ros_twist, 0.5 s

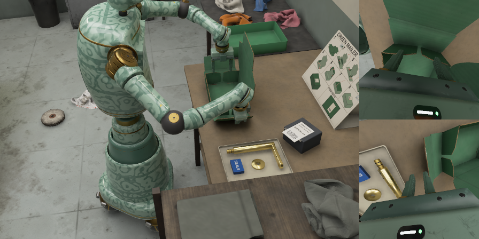R 521 -270 128, -2 38 -93, -6 92 38, 22. L 504 164 87, 1 -1 -100, 100 4 1, 78. Base. Camera 311 -1563 1282, -2 75 -66, 100 -3 -6

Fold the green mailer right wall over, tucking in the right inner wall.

right_twist: {linear: {x: 0.001, y: -0.002, z: -0.021}, angular: {x: 0.00, y: 0.00, z: -0.02}}
right_gripper: {position: 0.022}
left_twist: {linear: {x: 0.000, y: 0.000, z: 0.000}, angular: {x: 0.00, y: 0.00, z: 0.00}}
left_gripper: {position: 0.078}
cmd_vel: {linear: {x: 0.000, y: 0.000}, angular: {z: 0.000}}
